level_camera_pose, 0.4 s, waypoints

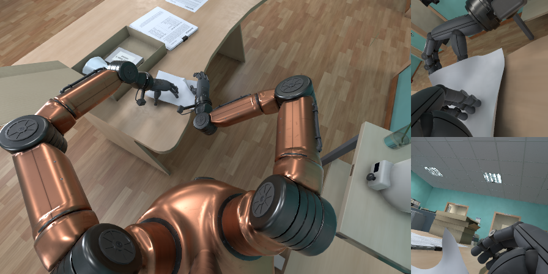R -47 608 557, -40 50 77, 35 -69 63, 33, tips 13 17 105, 17 62 105, 3 63 105, -10 63 102. L -162 640 490, -1 100 0, -89 -1 -46, 80, tips 12 7 104, 17 -85 105, 3 -86 105, -11 -86 102. Camera 1402, 0 90 44, 100 0 0
R488652389460550577535431563033t500500500i500500500m500500500r500500500 L459660372499600500411499454080t500500500i500500500m500500500r500500500

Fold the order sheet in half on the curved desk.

R489654388459542581568455558034r500499500 L459660372498600500411498454079i500499500m500501500
